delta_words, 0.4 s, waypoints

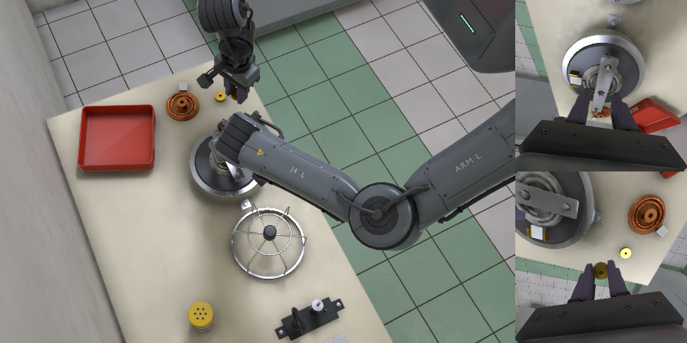R -7 1112 712, 0 100 0, -77 0 63, 25. L -23 1109 557, -15 94 31, -90 0 -43, 39. Base. Camera 1219, 3 91 42, 100 -4 0

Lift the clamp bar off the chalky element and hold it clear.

R right 1 down 73 away 2 cw 41 close 25 L left 1 down 19 away 1 tipaway 0 B500500500
